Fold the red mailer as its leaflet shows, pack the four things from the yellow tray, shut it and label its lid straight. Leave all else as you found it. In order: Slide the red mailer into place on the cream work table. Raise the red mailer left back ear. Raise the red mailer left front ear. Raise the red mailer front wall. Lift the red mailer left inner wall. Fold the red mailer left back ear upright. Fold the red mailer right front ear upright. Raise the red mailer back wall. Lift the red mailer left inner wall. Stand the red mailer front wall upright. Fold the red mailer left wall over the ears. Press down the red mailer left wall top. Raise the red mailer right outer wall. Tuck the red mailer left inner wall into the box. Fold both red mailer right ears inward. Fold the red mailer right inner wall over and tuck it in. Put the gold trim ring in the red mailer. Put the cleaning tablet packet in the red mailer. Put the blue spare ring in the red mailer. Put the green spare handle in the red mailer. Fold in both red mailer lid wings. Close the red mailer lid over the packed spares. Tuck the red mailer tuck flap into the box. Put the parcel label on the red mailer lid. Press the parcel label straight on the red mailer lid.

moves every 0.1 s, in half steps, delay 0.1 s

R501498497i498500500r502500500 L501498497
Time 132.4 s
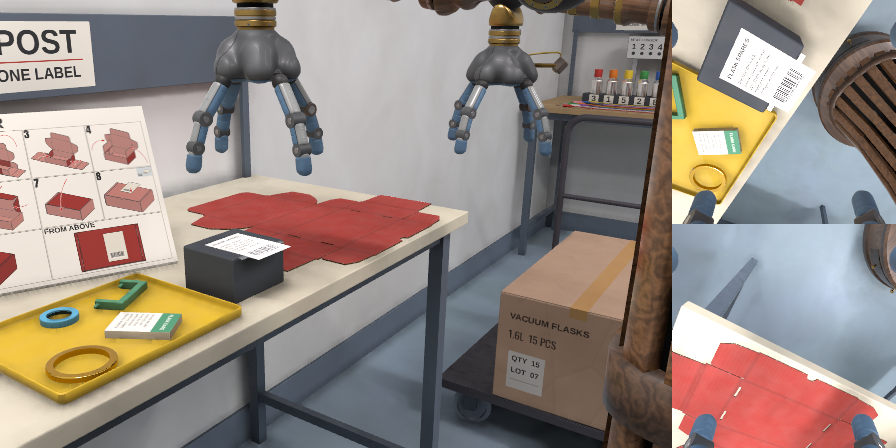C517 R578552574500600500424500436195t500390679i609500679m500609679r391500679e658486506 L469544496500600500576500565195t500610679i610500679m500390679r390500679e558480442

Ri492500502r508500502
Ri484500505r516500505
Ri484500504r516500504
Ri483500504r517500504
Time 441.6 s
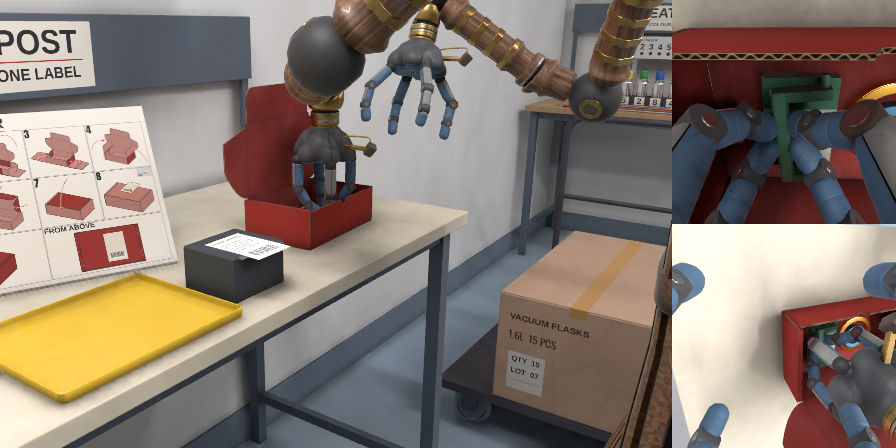C517 R537548607482594471404476483159t500411679i589500679m500589679r411500679e638534605 L492592593499600505523505403012t500516677i516496676m502484676r485503676e496508485

Lt503487492
Lt503487492
Rt500506500i496500500m500497500r503500500 L499498498t502493496i490507495m495509495r508493496
Rt500512500i491500500m500491500r509500500 L496496500t500499500i499501500m499501500r501499500
Rt500512500i489500500m500490500r510500500 L496494500500498500500t500501500i501500500m500499500r499500500
Ri489500500m500489500r511500500 Lt500502500i501501500m499499500r498499500
Rt500503500i489500500m500489500r511500500 L501482497t500502499i502501499m499498499r498499499
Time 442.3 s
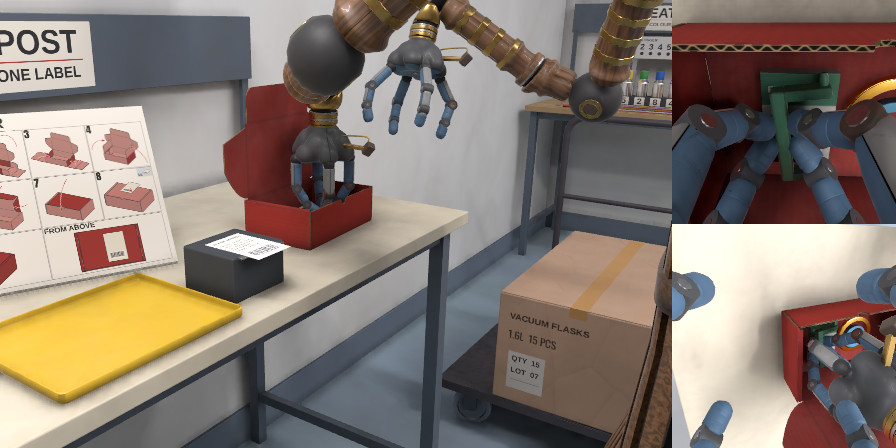C517 R537548607482594471404476483141t500421679i582500679m500582679r418500679e638534605 L492592593499600505523505403014t500517678i517495677m503483677r485505677e496508486

Rt500503500i489500500m500489500r511500500 L501452497498500501500t500503500i502502500m499497500r497499500e482478505
R489494506t500504500i488500500m500489500r511500500e495484528 L501422497497500499500t500509500i509503500m498491500r490497501
R463486525498498501500t500507500i488500500m500488500r512500500e486454574 L501402497495502498500t500511501i512505501m497489501r488496502
R443478538t500509500i488500500m500488500r512500500e477428604 L493398488t500507501i508503502m498492502r491497502
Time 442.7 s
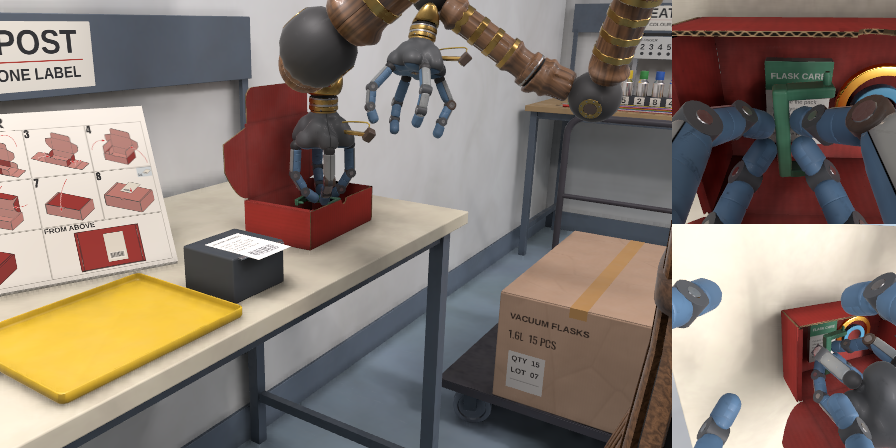C517 R536548608482594471404476483124t500426679i568500679m500569679r431500679e638533607 L492583593499600504524504403023t500522677i520496677m502479677r481503676e492504486

R435474544499498503500t500511500i488500500m500488500r512500500e473418606 L484402470498500496500i504502502
R438474541498494505500t500512500i487500500m500487500r513500500e474416594 L473414446502500492500t500500501
R444476535500488509500t500512499i487500499m500487499r513500499e477420579 L464434422507500492500
R454482528504482511500t500513499i487500499m500487499r513500499e477440554 L456448406510500493500
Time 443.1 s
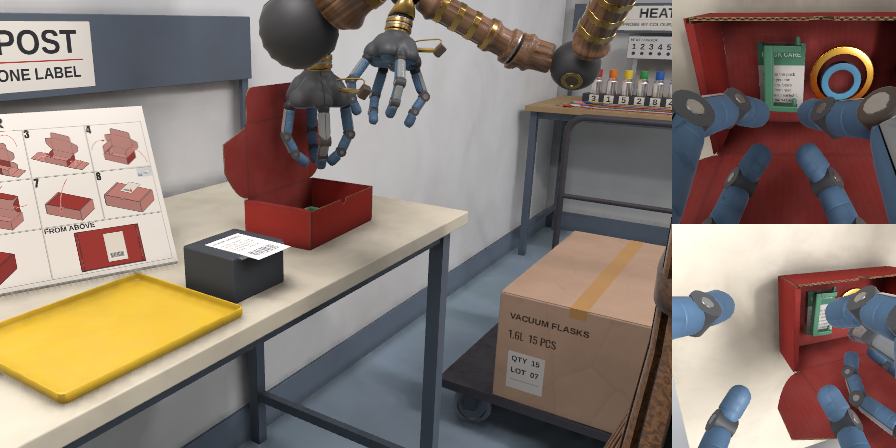C517 R523544617482593469405475480097t500438679i554500679m500555679r445500679e632516629 L489562587501600503523503403038t500529678i529500679m500471679r472501678e486498480

R465486519505476513500t500513500i487500500m500487500r513500500 L454456402511500492500
R473490513505474513500t500511500i488500500m500488500r512500500 L454460402511500492500
R477492512505476513500t500511500i488500500m500488500r512500500 L453462405511500492500
R481496511505476513500t500512500i494500500m500494500r506500500 L452462408511502492500e502502408
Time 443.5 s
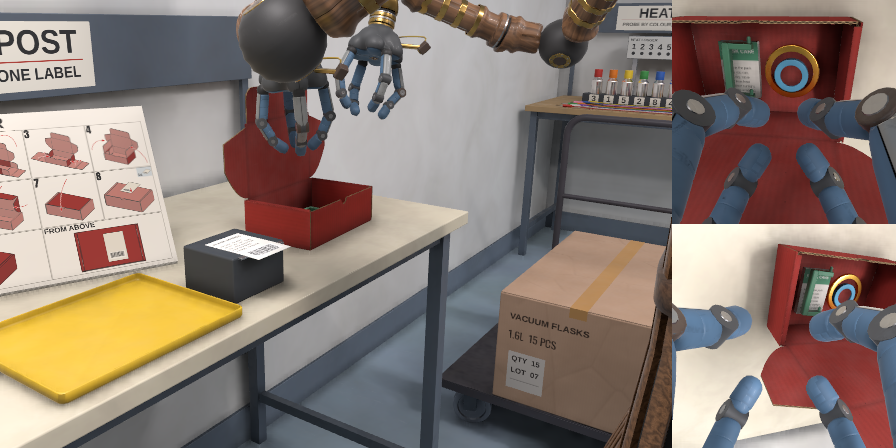C517 R514541622480593468412468464066t500454679i539500679m500540679r461500679e628507637 L479552568506599512523511403038t500529679i529500679m500471679r472501678e483501456

R482496510507474512500t500512500i495500500m500494500r506500500 L451462410511508494500
R484496509507474512500t500501499i496500498m500495498r505500498 L454466425511516496500
R485496506506476511500t500508496i483500493m500482493r518500493 L463476452512526500500r499499501
R485496506506476511500t500504500i499500500m500498500r501500500 L469486476513532507500
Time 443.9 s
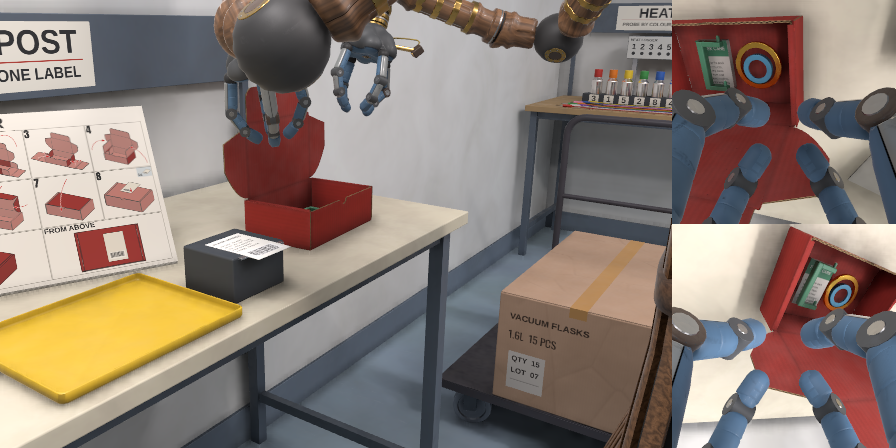C517 R510540625477592468424463446045t500467679i531500679m500531679r469500679e626504639 L468544550511597521517519403038t500529679i529500679m500471679r472501678e485502437

R486498508507476512500t500509497i491500496m500491496r509500496 L473490488512534509500
R489498508505474513500t500515493i482500490m500482490r518500490 L476492493512534509500
R489496506504474511500t500499502i505500503m500506503r495500503 L479492495512534509500
R489496504506476511500t500499501i500500501m500500501r500500501 L481494499512534509500e489482492
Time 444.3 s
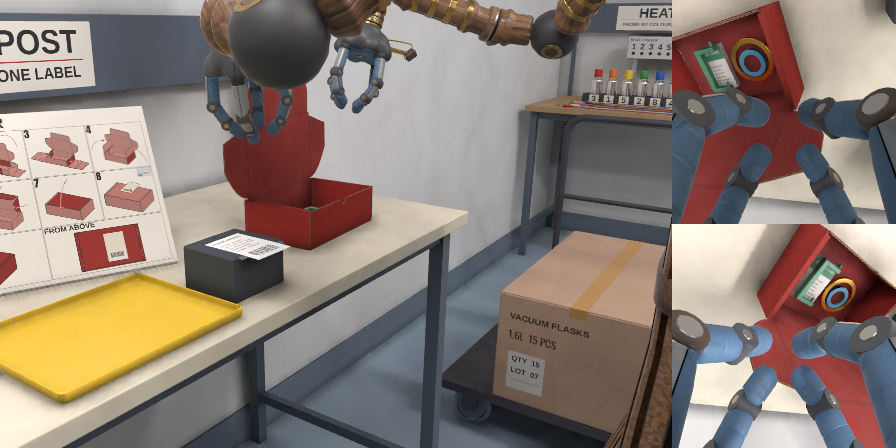C517 R506540626476591467439459432022t500476674i518500673m500518673r482500673e624502640 L462542547512595527491528404038t500529679i529500679m500471679r471500679e484500431

R489498504506476511500t500491505i516500507m500516507r484500507 L480494502510534510500
R489498504507476512500e490484510 L480494502510534510500
R488496507507476512500t500496502i508500503m500508503r492500503e489484508 L481496503512536509500
R489496506506474511500e485488506 L482496505512536509500
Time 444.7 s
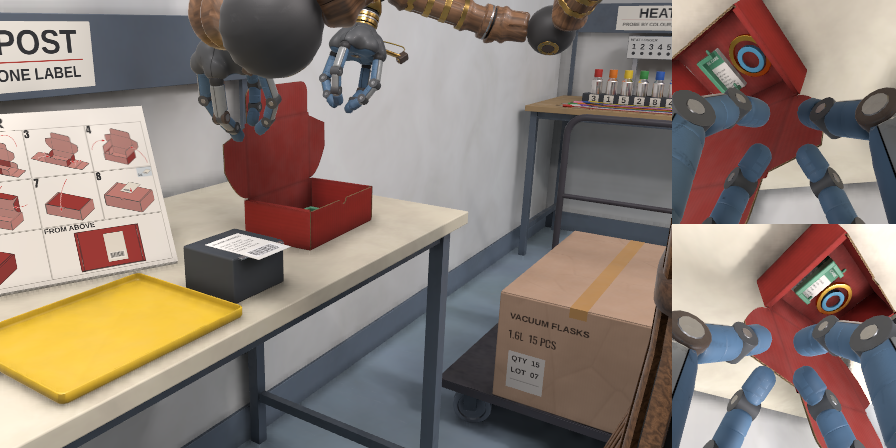C517 R503540627475591466457458420035t500472678i526500677m500526677r474500677e622500641 L457541547513594532465534413038t500529679i529500679m500471679r471500679e482497429

R489498504504474511500e484490504 L484496504510534510500
R487498505504476511500 L484496504510534510500
R488496507507476512500 L481496503512534509500
R489496506507476512500e481502494 L482496505513534511500
